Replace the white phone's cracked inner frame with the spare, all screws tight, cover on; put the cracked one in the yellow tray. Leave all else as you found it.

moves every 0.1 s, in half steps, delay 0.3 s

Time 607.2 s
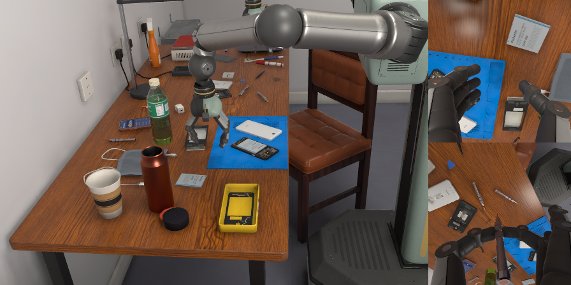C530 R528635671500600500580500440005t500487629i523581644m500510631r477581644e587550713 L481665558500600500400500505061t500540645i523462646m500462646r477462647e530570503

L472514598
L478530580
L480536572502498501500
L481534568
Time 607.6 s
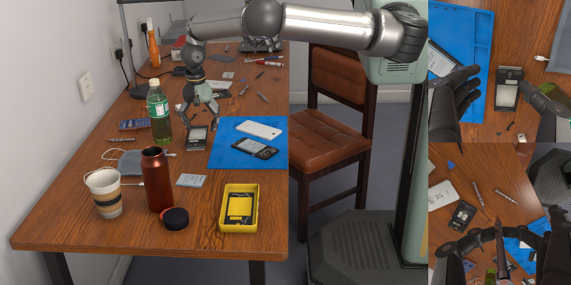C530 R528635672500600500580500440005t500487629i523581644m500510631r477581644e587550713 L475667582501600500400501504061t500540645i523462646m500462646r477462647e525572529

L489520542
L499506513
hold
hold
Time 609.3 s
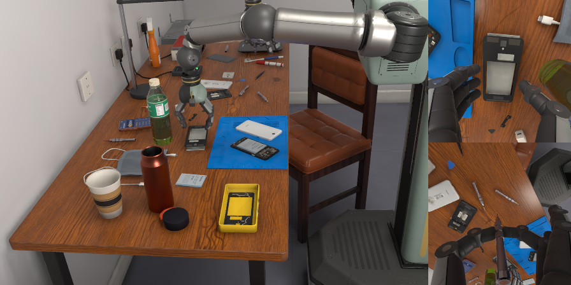C530 R528635672500600500580500440005t500487629i523581644m500510631r477581644e587550713 L471676594500600500400500504061t500540645i523462646m500462646r477462647e526582547

L504504498
hold
L502498497
hold
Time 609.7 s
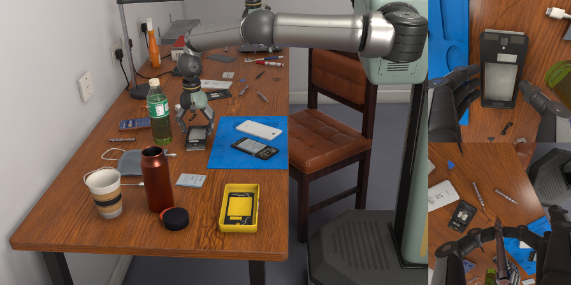C530 R528635672500600500580500440005t500487629i523581644m500510631r477581644e587550713 L471680595500600500400500504061t500540645i523462646m500462646r477462647e526584549

L502502497
L502506497
L502506497
L504506498
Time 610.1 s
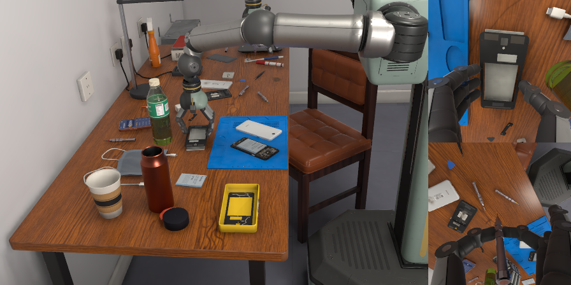C530 R528635672500600500580500440005t500487629i523581644m500510631r477581644e587550713 L471680594500600500400500504061t500540645i523462646m500462646r477462647e526584549

L504504498
hold
hold
Lt500498500i500502500m500502500r500502500
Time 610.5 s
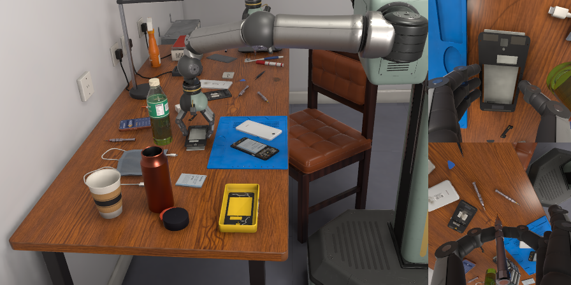C530 R528635672500600500580500440005t500487629i523581644m500510631r477581644e587550713 L471682594500600500400500504061t500540645i523462646m500462646r477462647e526585549

Lt500495500i500505500m500505500r500505500
Lt500491500i500508500m500509500r500509500
Lt500489500i500511500m500511500r500511500
Lt500488500i500511500m500511500r500512500
Lt500497499i500501500m500501500r500500499
Lt500493498i500501499m500501499r500501499
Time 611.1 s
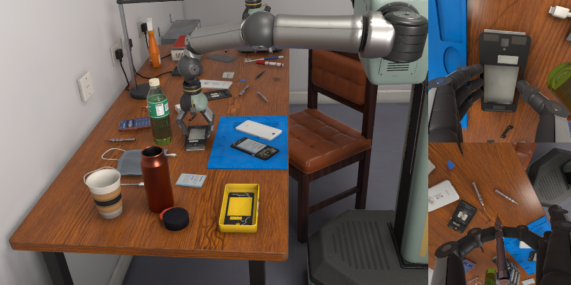C530 R528635672500600500580500440005t500487629i523581644m500510631r477581644e587550713 L471681594500600500400500504050t500537646i523468647m500469647r477469647e526585549

Li500501499
hold
hold
hold
hold
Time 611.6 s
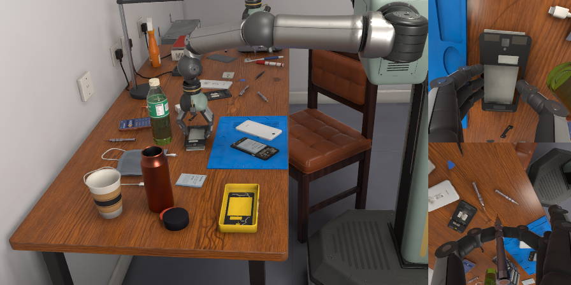C530 R528635672500600500580500440005t500487629i523581644m500510631r477581644e587550713 L471682594500600500400500503051t500536645i523467647m500467647r477467647e526585549

L504498498
L504494498
L502492497
L501490498
L501484498
L502476497
L502474497
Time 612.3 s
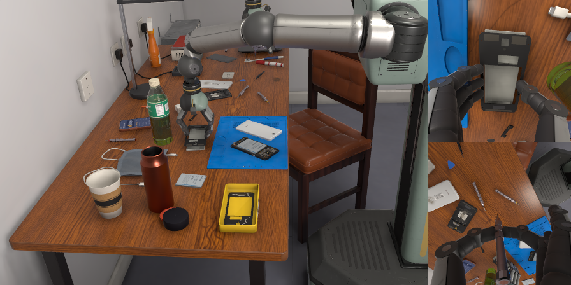C530 R528635672500600500580500440005t500487629i523581644m500510631r477581644e587550713 L471681594500600500400500504051t500536645i523467647m500467647r477467647e526585549

L504476498
L505484499
hold
hold
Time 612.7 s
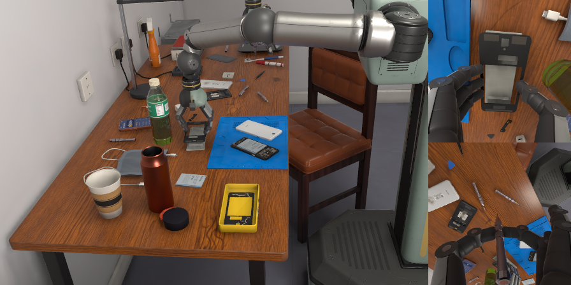C530 R528635672500600500580500440005t500487629i523581644m500510631r477581644e587550713 L471676594500600500400500503051t500536645i523467647m500467647r477467647e526582548

hold
L530496485500486500500
L557494471500472500500
L566490463501468503500e493480414
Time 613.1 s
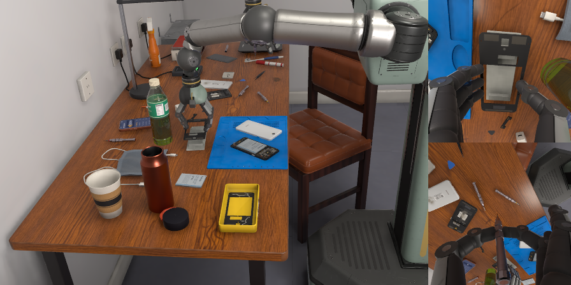C530 R528635672500600500580500440005t500487629i523581644m500510631r477581644e587550713 L471675594500600500400500503051t500536645i523467647m500467647r477467647e526581548

L571490463502466501500e499474427
L578492463501462498500e502482429
L586498460501458498500e505488433
L591500456500454500500e508486435
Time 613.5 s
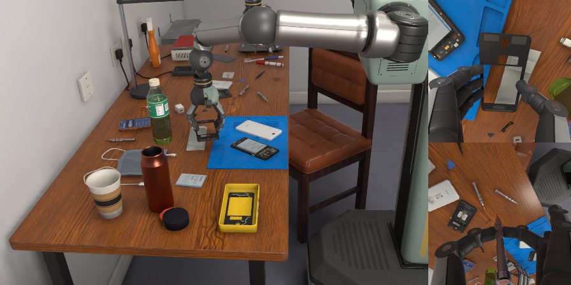C530 R528635671500600500580500440005t500487629i523581644m500510631r477581644e587550713 L484674587499600500402499481051t500536645i523467647m500467647r477467647e525577530

L589500455501454498500e510494436
L582506460501460498500
L573512464501464498500
L566514467499466497500e507510465
